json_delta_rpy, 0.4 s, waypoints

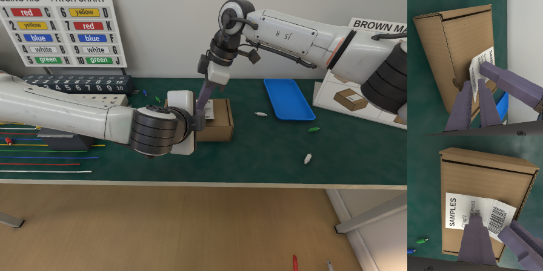R 580 -12 886, 5 32 -95, -100 4 -4, 0. L 521 -14 896, 75 -29 -60, 62 -3 79, 12. Base. Head -3 49. Camera 148 -4 1240, 66 -3 -75, -5 -100 0

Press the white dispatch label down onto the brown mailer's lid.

{"right": {"position": {"x": 0.5, "y": 1.0, "z": -4.1}, "rotation": {"roll": -3.8, "pitch": 1.1, "yaw": 0.0}, "grip": 0.28}, "left": {"position": {"x": -54.7, "y": 33.4, "z": 18.1}, "rotation": {"roll": 0.0, "pitch": -0.1, "yaw": 0.1}, "grip": 0.24}}
